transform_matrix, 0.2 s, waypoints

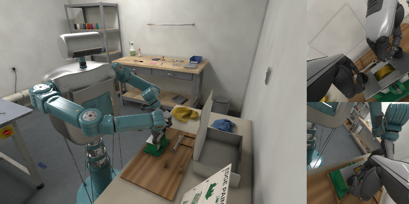R 482 77 115, -1 1 -100, -53 85 1, 4, tips 18 31 106, 18 57 108, 7 43 74. L 465 197 117, 1 0 -100, -98 -21 -1, 2, tips 17 -33 107, 19 -58 108, 7 -43 74. Base. Camera 907 -539 721, -52 73 -45, 82 57 -2
right matrix: -0.847 -0.532 -0.007 0.482 -0.532 0.847 0.013 0.077 -0.001 0.014 -1.000 0.115; gripper: 0.004; thumb: 0.018 0.031 0.106; index: 0.018 0.057 0.108; middle: 0.007 0.043 0.074
left matrix: 0.208 -0.978 0.006 0.465 -0.978 -0.208 -0.002 0.197 0.004 -0.006 -1.000 0.117; gripper: 0.002; thumb: 0.017 -0.033 0.107; index: 0.019 -0.058 0.108; middle: 0.007 -0.043 0.074
base: 0.000 0.000 0.000

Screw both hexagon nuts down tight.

right matrix: -0.933 -0.359 -0.002 0.483 -0.359 0.933 0.003 0.076 0.001 0.004 -1.000 0.115; gripper: 0.002; index: 0.019 0.053 0.108
left matrix: 0.017 -1.000 0.001 0.466 -1.000 -0.017 -0.002 0.197 0.002 -0.001 -1.000 0.116; gripper: 0.000; thumb: 0.018 -0.035 0.105; index: 0.019 -0.057 0.106; middle: 0.007 -0.043 0.071
